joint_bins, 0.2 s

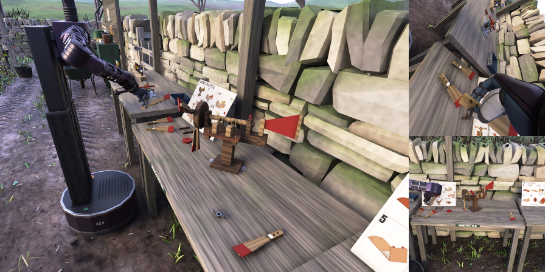R joints 32 84 -72 127 30 -25 -5, 374 -269 189, 41 -26 -88, 41 91 -8, 12, tips 11 25 104, 21 49 105, 7 51 105, -8 36 47, -18 35 43. Torso joints 807. Base. Camera 266 -1545 617, 31 84 -44, 94 -33 3

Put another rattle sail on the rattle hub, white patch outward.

117 137 137 120 66 136 172 0 129 128 128 128 128 128 128 128 128 128 128 128 128 128 128 128 128 128 128
